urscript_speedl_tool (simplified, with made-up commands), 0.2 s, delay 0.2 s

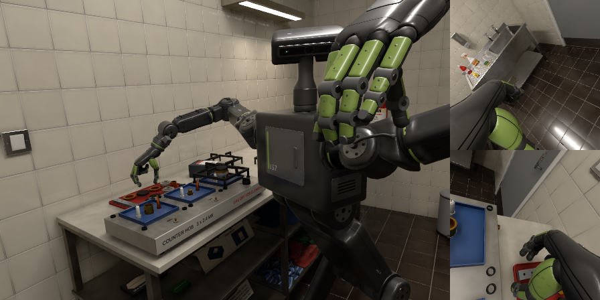R -332 354 1126, 1 100 -3, -95 0 -32, 46, tips 15 16 125, 24 77 126, 6 77 125, -10 40 66, -21 39 60. L 146 48 311, 0 100 0, 89 0 46, 96, tips 15 12 123, 21 -106 124, 4 -106 125, -13 -107 122, -28 -104 102. Base. Camera 1350, -1 21 98, 100 6 0

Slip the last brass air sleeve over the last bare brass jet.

right: speedl(in_tool([-0.169, -0.163, 0.042, 0.03, -0.03, -0.24]), a=5)
right: rq_move(134)
right: set_thumb([0.000, 0.000, 0.000])
right: set_index([0.000, 0.000, 0.000])
right: set_middle([0.000, 0.000, 0.000])
right: set_ring([0.000, 0.000, 0.000])
right: set_little([0.000, 0.000, 0.000])
left: speedl(in_tool([0.001, 0.003, -0.001, 0.00, 0.00, 0.00]), a=5)
left: rq_move(0)
left: set_thumb([0.000, 0.000, 0.000])
left: set_index([0.000, 0.000, 0.000])
left: set_middle([0.000, 0.000, 0.000])
left: set_ring([0.000, 0.000, 0.000])
left: set_little([0.000, 0.000, 0.000])
set_base([0.000, 0.000, 0.00])
